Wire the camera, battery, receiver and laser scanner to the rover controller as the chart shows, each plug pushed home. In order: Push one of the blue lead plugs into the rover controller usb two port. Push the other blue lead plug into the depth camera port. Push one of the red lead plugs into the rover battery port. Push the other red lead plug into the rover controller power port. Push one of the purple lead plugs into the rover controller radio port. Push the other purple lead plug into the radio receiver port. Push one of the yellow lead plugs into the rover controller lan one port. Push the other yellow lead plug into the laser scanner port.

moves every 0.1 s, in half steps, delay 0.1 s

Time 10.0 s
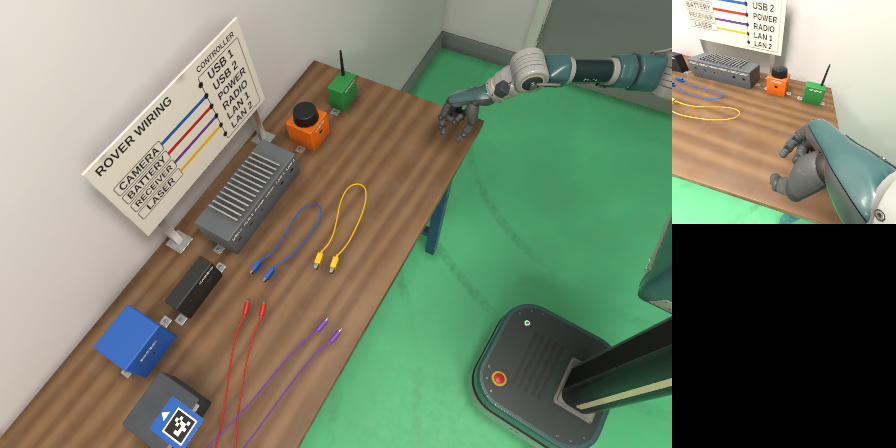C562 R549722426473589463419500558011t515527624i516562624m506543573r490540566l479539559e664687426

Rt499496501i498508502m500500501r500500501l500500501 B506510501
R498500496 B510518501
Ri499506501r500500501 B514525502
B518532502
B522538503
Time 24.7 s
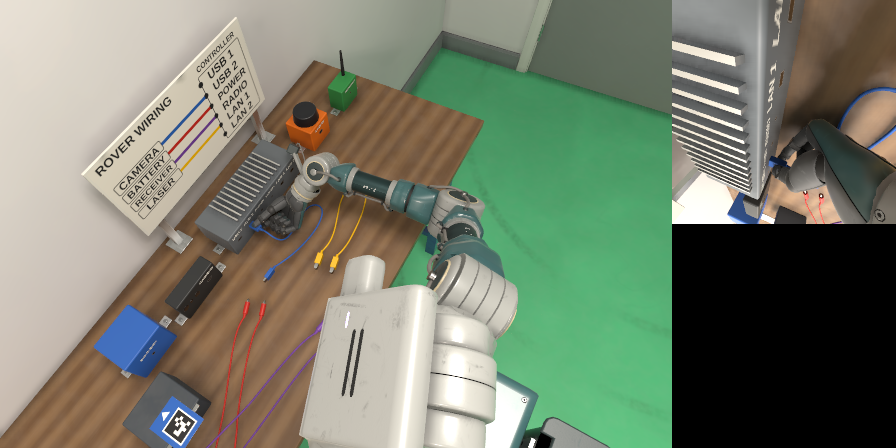C562 R428738376414508449505600508000t517537624i516555626m506545563r490543556l478542551e540704357

Rt499500500i500501500
Rt499499500i500501500
Rt499499500i500501500
Rt500498500i500502500
Rt499495499i499506499m500500502r500499501l500499501
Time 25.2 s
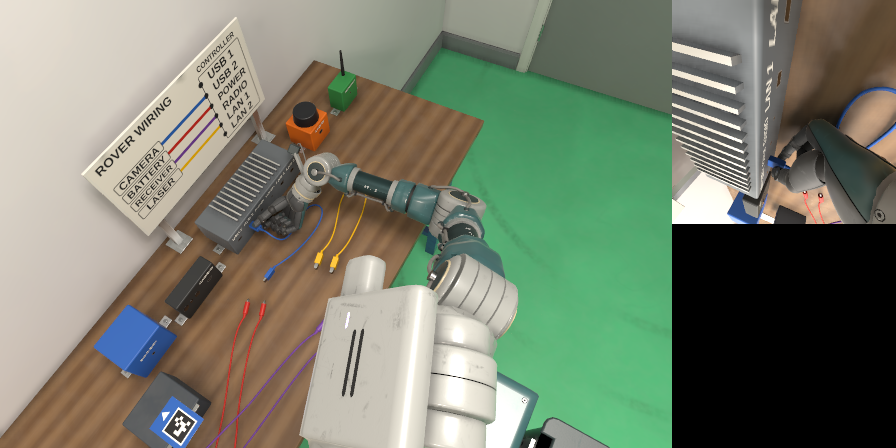C562 R428738376414508449505600508002t516534625i516558626m506545563r490543556l478542551e541704357

Rt499493499i499508499r500499504l500500503
Rt499497499i499505499m500499507l500499503
Rm500499504r500499507l501497504
Rt500501500m500498505l501498504
Ri500499500m500499504r500499504l500500503
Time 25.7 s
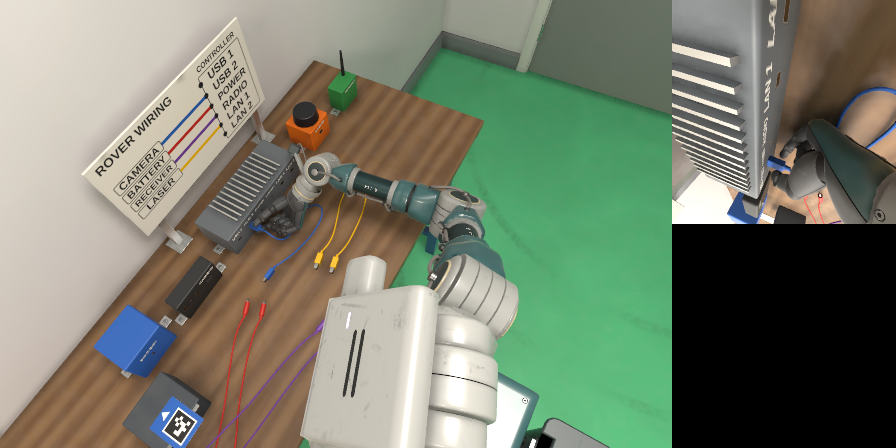C562 R428738376414508449505600508010t515529624i515565625m507544568r490541561l478540555e541704357

Rr500500502l500501503
Rm500500502l500500502
Rm500501502r500500501
R503498497
R516494507
R530488515501500499500
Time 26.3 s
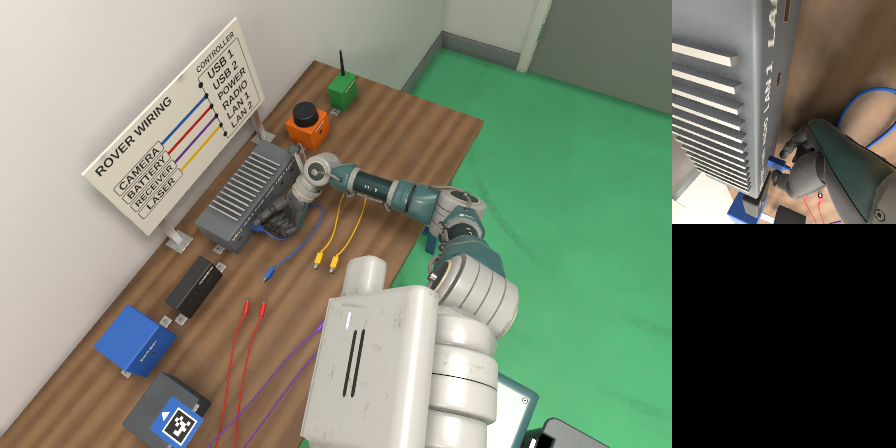C562 R428738376414508449505600508009t515529624i515564625m507543573r490540566l478539559e541704357

R532476513507500496500
R526460502517500491500
R521436495526500484500e526458527
R518418489535498478500e518446533
R512416487542494476500
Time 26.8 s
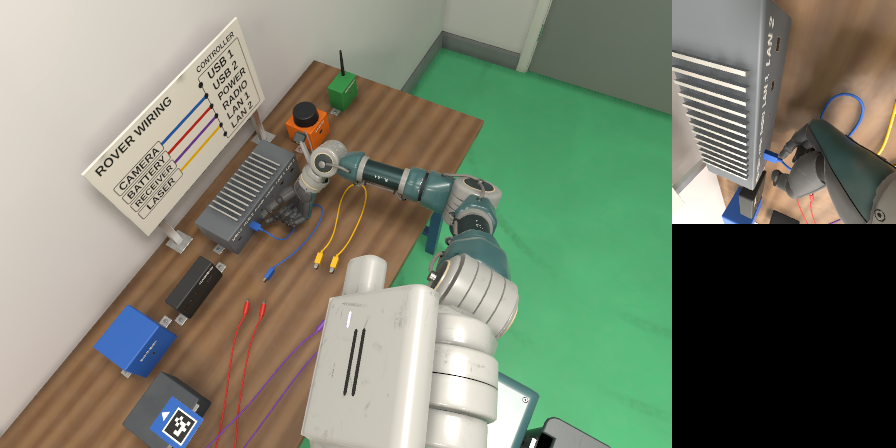C562 R435730378415520451512598519009t515529624i515564625m507543574r490540566l478539559e548697361

R509430484542488479500t500499500i500501500
R507458484538478483500
R504482481535470486500t500498500i500502500
R501502479532460489500
R496512477532454492500
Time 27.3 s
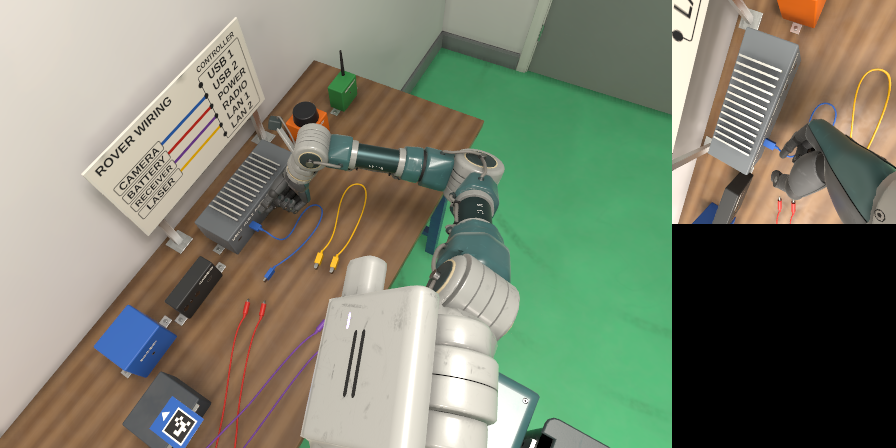C562 R438717375429551452521581554011t515528624i515565625m507543574r490540566l478539559e547686368

R496516475532452495500
R496516475534452496500
R499518475534454499500
R498518476534454502500
R499518475534454505500
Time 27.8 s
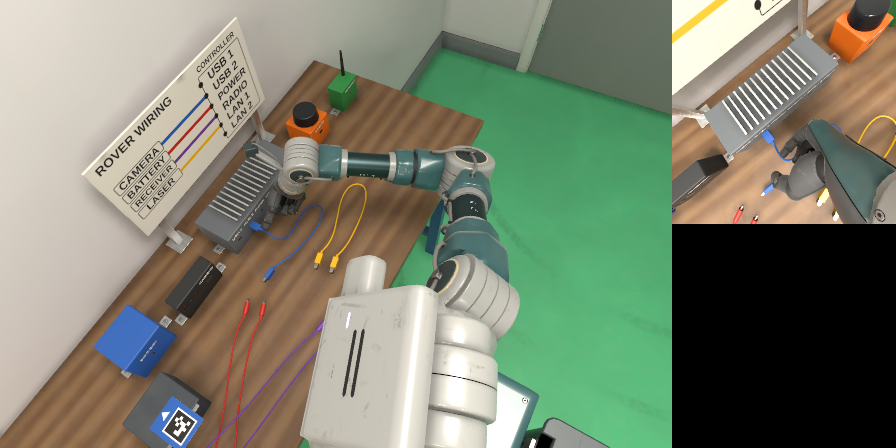C562 R438721369455570445495560580012t515527624i515566625m507543574r490540566l478539559e543685369

R499516475533452509500
R501518473531452510500
R501518473532454513500
R502518472530454517500
R502518472528454520500
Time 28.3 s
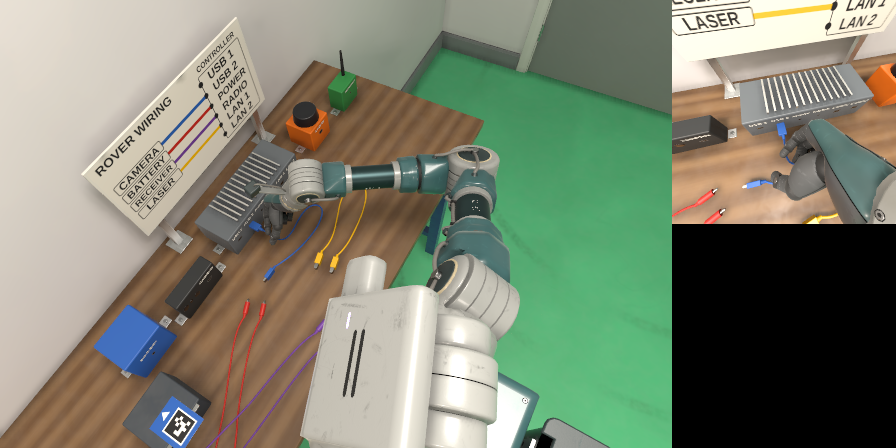C562 R438726364472582450458536583012t515527624i515566625m507543574r490540566l478539559e547684369

R503520473526454522500
R502520474525454520500
R501514479520462516500
R501510484515474514500
R501504490507486510500
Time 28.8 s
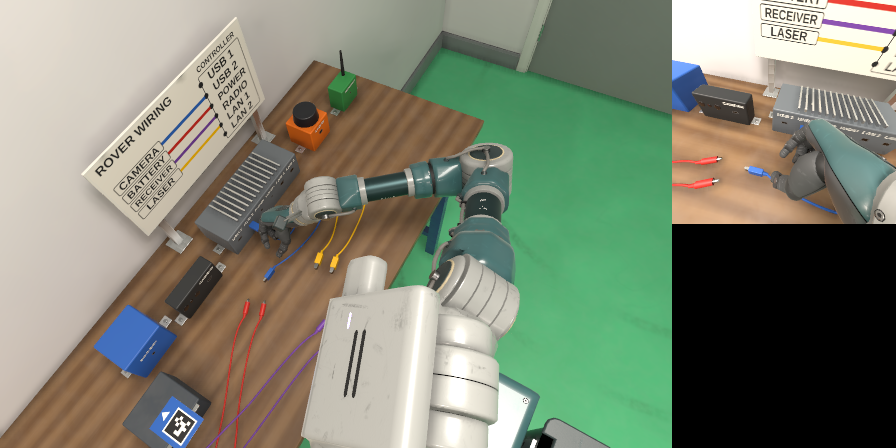C562 R439732358476589461420505560012t515527624i515566625m507543574r490540566l478539559e553682368

hold
hold
hold
R494514483
R485530469500498500500
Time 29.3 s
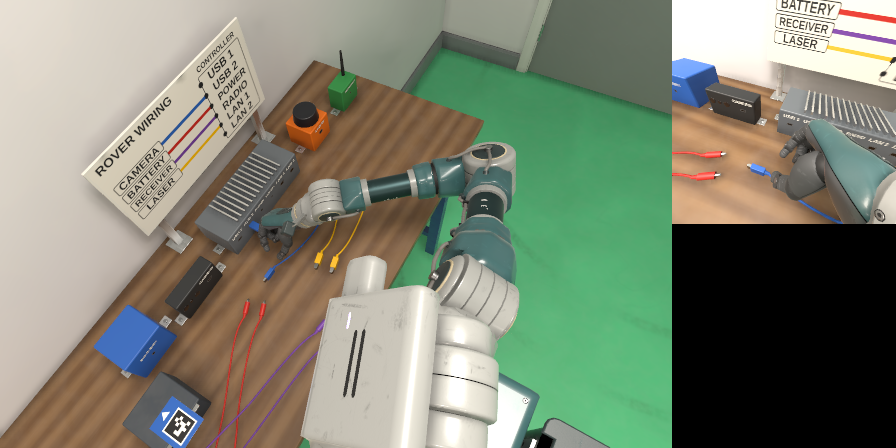C562 R439733357475589462416500555012t515527624i515566625m507543574r490540566l478539559e554682368

R482536464
R483534471
R489530479
R495526487
R500524494
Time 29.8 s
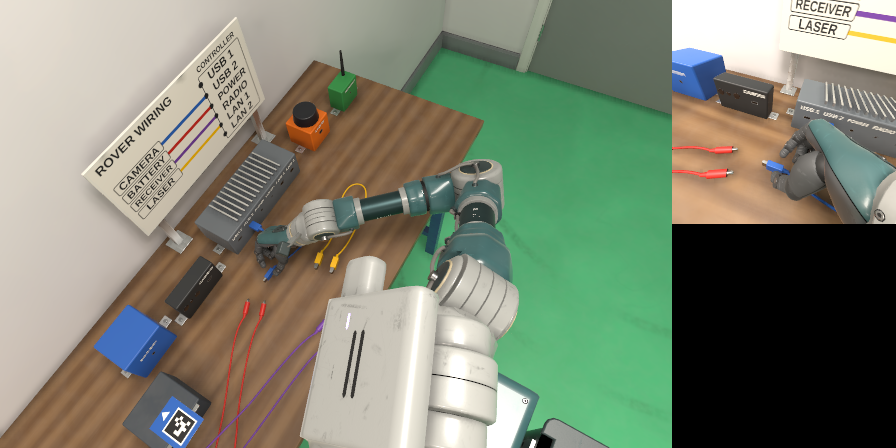C562 R435742350475589462416500554012t515527624i515566625m507543574r490540566l478539559e550690365

R501522499
hold
R500504497
hold
Rt499500501
Rt499502500i500498500
Rt499504500i500496500
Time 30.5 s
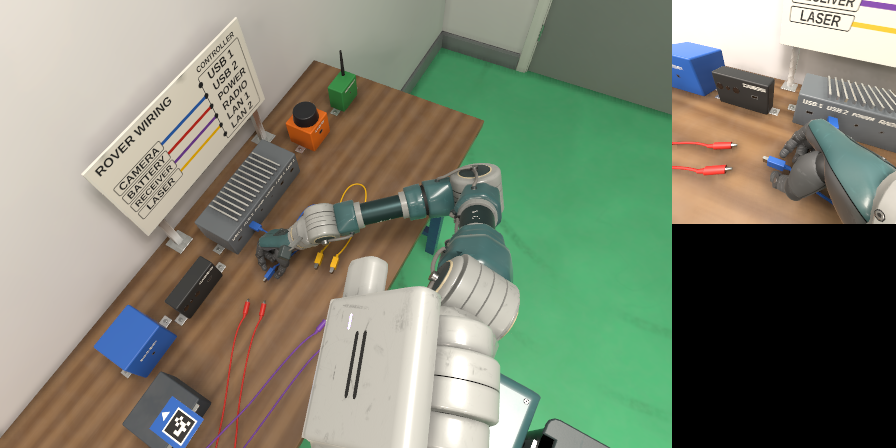C562 R435746350475589461416500554012t516527624i515566625m507543574r490540566l478539559e549692364

Rt499505500i500496500
Ri500495500
Rt499505500i501495500
Rt499506500i501495500
Rt499506499i501495500
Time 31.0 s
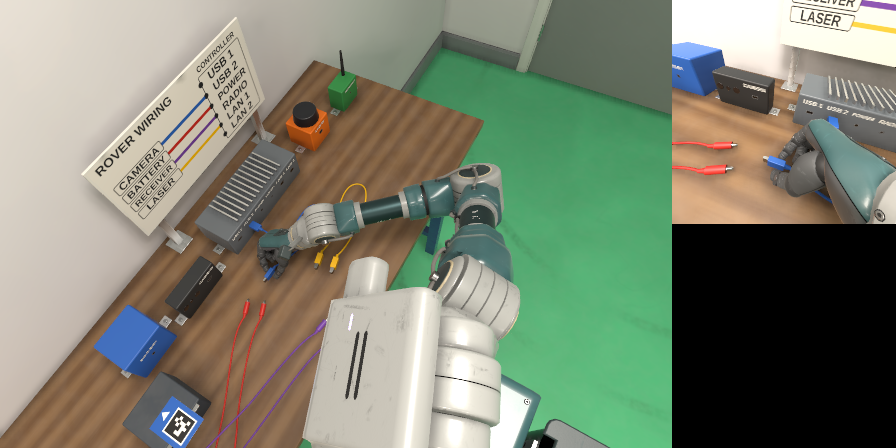C562 R435745349475589461416500554006t516530625i516560625m507543574r490540566l478539559e549692364

Rt498507499i500495500
Rt498507499i500495500
Rt498505499i500496499
Rt499512497i502490497m500500499r500500498l501500499
Rt500517494i503484494m500500497r500500497l501500497
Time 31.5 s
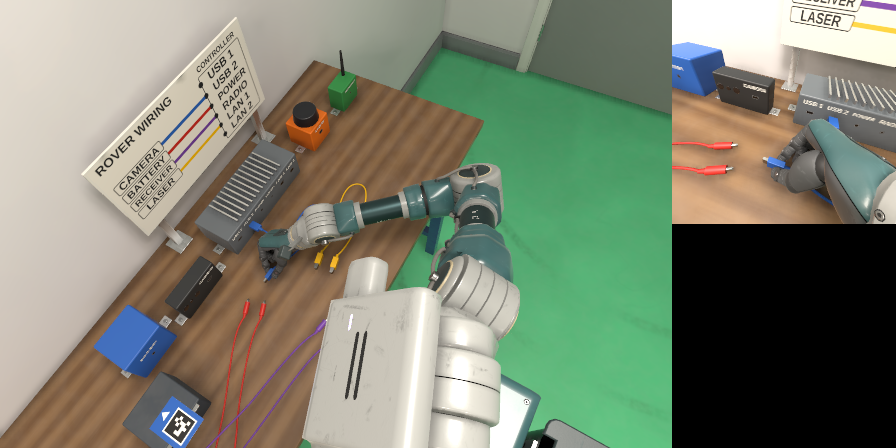C562 R435745349475589461416500554001t517533625i516555626m507543574r490540566l478539559e549692364

Rt500519494i503484494r500500497
Rm500500497r500500497l501500497
Rm500500497r500500497
Rm500500497r500500497l500501498
Rm500500497r500500497l500500498
